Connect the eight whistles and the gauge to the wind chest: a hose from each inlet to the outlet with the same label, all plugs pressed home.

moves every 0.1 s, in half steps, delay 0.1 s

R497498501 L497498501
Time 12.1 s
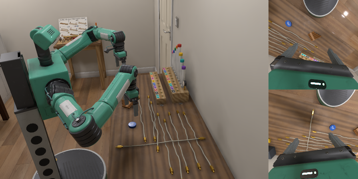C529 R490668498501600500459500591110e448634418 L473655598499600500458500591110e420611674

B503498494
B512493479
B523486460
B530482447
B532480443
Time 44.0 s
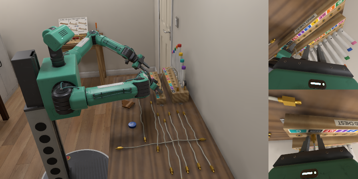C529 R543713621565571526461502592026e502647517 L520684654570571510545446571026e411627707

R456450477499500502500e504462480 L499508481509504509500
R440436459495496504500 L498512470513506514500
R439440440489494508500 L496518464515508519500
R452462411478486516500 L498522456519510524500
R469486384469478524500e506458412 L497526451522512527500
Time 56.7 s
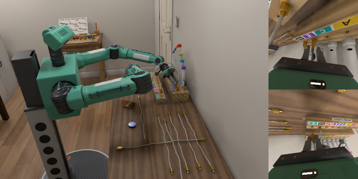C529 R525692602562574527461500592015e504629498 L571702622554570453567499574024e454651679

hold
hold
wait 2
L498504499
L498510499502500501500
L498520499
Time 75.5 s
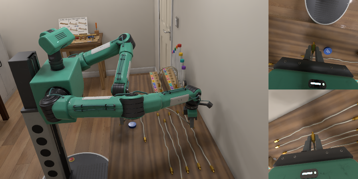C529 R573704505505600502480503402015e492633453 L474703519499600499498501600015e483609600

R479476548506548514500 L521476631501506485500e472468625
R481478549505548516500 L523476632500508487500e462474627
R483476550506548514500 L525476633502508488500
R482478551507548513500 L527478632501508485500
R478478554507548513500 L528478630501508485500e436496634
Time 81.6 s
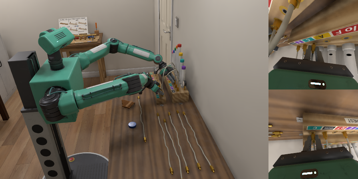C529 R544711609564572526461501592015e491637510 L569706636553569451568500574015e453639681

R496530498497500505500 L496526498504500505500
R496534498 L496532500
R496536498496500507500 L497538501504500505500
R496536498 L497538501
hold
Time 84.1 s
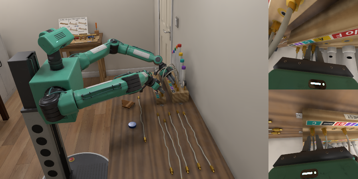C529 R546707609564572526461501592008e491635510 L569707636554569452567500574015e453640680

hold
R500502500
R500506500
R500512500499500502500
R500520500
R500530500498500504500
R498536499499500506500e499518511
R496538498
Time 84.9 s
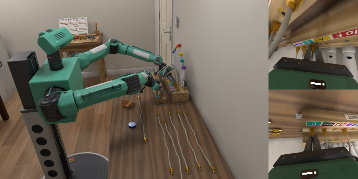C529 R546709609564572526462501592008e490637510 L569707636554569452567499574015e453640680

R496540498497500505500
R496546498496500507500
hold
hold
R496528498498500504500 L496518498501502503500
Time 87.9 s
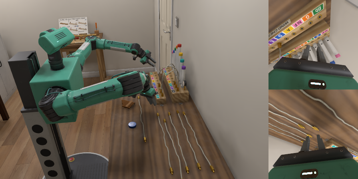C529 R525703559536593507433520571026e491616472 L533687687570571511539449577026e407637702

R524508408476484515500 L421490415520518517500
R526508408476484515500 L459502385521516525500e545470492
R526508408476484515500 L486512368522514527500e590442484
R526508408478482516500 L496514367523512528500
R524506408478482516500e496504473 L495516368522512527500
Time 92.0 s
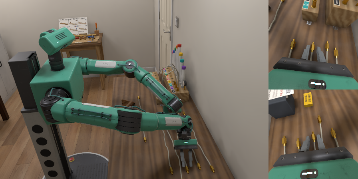C529 R557724447500572430400500500026e488641439 L550726566497572570600500504026e488648586

R497516496 L496520507
R497510501 L497510501
R496502503500500500474 L497504501500500500474
hold
hold
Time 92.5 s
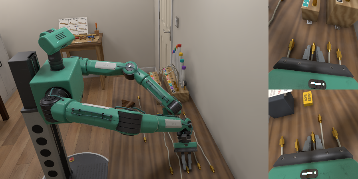C529 R557727446500571429400500500015e488643440 L549729567497570571600500504016e488651585

hold
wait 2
R498492504511500501500 L500494500489500499500
R498480508522500501500 L499482497480500499500
R498462512535500498500 L498466495470500497500
R496448516544500498500 L496452491462500498500
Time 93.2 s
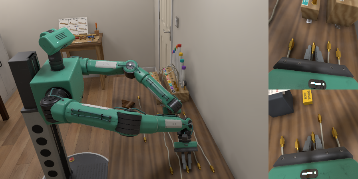C529 R557726447500576435400500500015e487642437 L550728567497575566600500504015e489648589

R495438518552502500500 L498442487455500499500e503448576
R495438522556502500500 L497440485451500499500e499454583
R492438536556506496500 L496438486449498498500e495464590
R485442558554510492500 L489438492448496495500e490472601
R474452588545520488500 L470438502451488490500e479470616
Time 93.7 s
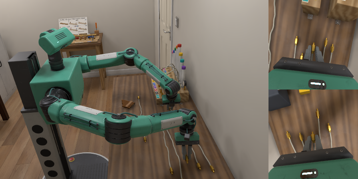C529 R556712452500597474400501502015e477637420 L550715563499594533600500504015e489635611

R465462613537528486500e483496480 L445444514456480486500e468470628
R458470627529534484500e493494492 L427450527463472485500e458472631
R458476627527534483500e498498499 L415456536468466483500e448476628
R458480627527534483500e504500505 L412462542471462482500e439482624
R459478625526536485500e510500512 L417464546471462482500e431486617
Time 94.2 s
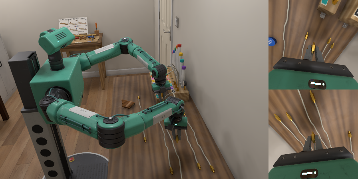C529 R547703480512599505404511527015e472635414 L536701567510599498596491525015e479626644

R459478625526536485500e517500520 L430466556471462482500
R460478623525534484500e519498524 L448470568471462482500
R460478622525534482500e525496534 L469472581472462481500
R460476622527536483500e532498546 L483474593474464481500
R460476622527536483500e535498553 L496474602472464481500
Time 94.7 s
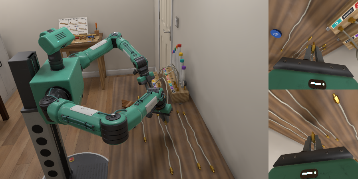C529 R537697512532592521420514558015e476634419 L520692582531593479580486559015e458625673

R460476622526534485500 L503476606472462481500
R461476620525534484500 L505476607472462481500
R462476618526536485500 L506476605474464481500
R462476614527534483500 L504478595475468482500
R465476604525532484500e540514600 L504480579479472484500e421522533
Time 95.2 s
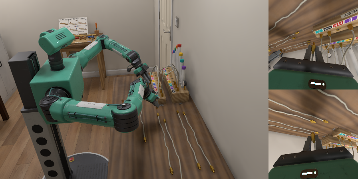C529 R528692544553580528444508582015e486635437 L521686609555579472553493584015e430635694

R471482580518526487500 L501484557485480490500
R480486555514518491500 L501490537490486493500
R489492526 L501494516
hold
R499498497 L499496497500500500500
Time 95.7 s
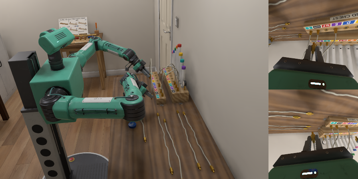C529 R521688563566570528461500592015e493638456 L521683624566570473538500592015e416639700

hold
hold
L496498498 B500503500
L496498498 B500512500
R498498499501502498500 B500526500
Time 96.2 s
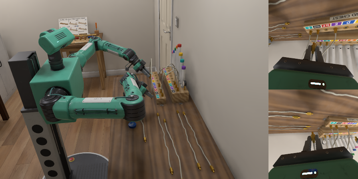C529 R521688563565570528461500592015e493638456 L522683624566570473538500592015e416639700

B500539500
B500550500
B500558500
B499563500
B499565501
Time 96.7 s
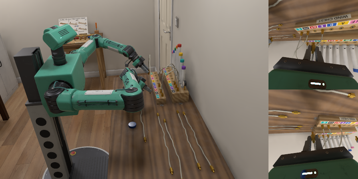C529 R520688584566570528462500592015e492638477 L520683645566570473538500592015e414639721

R496498498 B499563501
B500559501
B500551500
B500540500
B500528500
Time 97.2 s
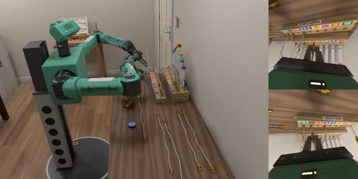C529 R518688617566570527461500592015e490638508 L518683677566570473538500593015e412639752

B500514500
hold
hold
hold
hold
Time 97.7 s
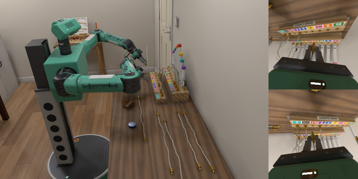C529 R518688623566570528462500592015e490638515 L518683683566570473538500593015e412639760

hold
hold
R502500496 L521502486500506500500
R504500500 L548506478500512500500
R508504502 L578514469500518500500
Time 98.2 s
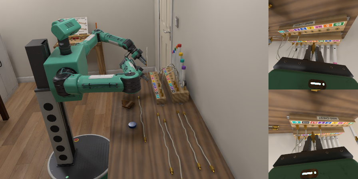C529 R518688623566570528461500592015e490638516 L519683683566570472539500592015e413639759

R509504505 L594520464501520498500
R509504505 L603522459501524498500e599492455
R508504506 L606520459501524498500
R510506507 L607520457501524498500
R510506507 L602522452500524500500
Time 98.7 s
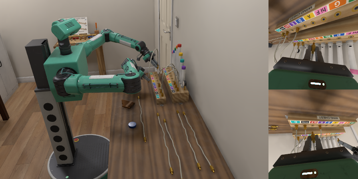C529 R521689625566570528462500592015e490639517 L543689675559570460556500583015e436637750

R511504506 L590524437500518500500
R509504505 L576524420501512498500e587522426
R505502503 L554524411501506498500e574508428
R504502502 L534524414
R503500504 L519526435
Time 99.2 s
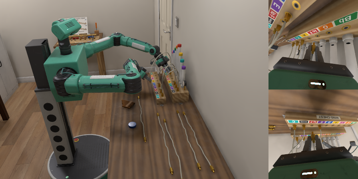C529 R524691627566570528461500592015e491640519 L566696658552570452567500574015e458642732

R503500504 L510526460
L503518481
hold
hold
hold
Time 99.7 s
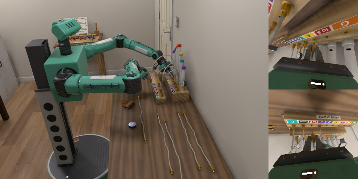C529 R525692627566570528461500592015e491641520 L569702648553570452567500574015e464644726

hold
hold
L497496496
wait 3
L498506499498500499500
L499512502
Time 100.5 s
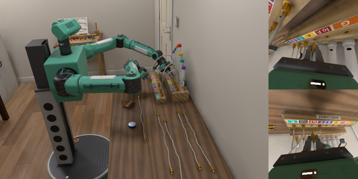C529 R524692627566570528461500592015e491641520 L569701648553570452567500574015e464644726

L499514502
L498508499
L497506496
L496506498
L498508499
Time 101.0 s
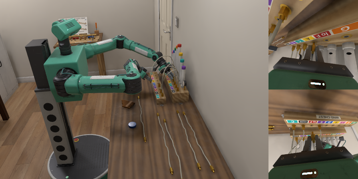C529 R525692627566570528461500592015e491641520 L569705648553570452567500574015e464646726

L498512499502500501500
L498512499
L498512499
hold
hold
L498522499504500505500
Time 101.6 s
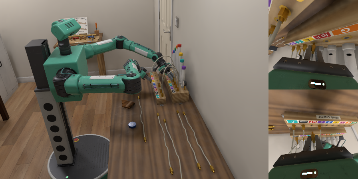C529 R524692627566570528461500592015e491641520 L569705648553569451567500574015e464647726

L496534498
L496540498504500505500e513510484
L496542498
L498542499505500507500
L497542501
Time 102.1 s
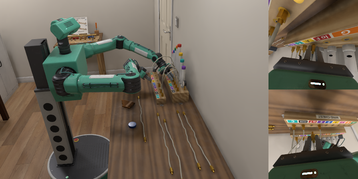C529 R524691627566570528461500592015e491640520 L569707648554569452567499574015e465647725

hold
L496536500
L496536500
hold
hold
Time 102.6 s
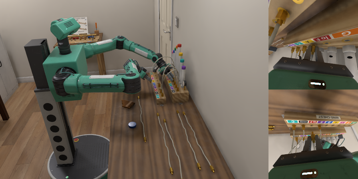C529 R524691627566570528461500592015e491641520 L569707648553569452567500574015e465647725

L496534500
L496524500503500504500
L496512500499500502500
L496506498
L496502498501500503510
L496502498504500502509
L496500498502500501500
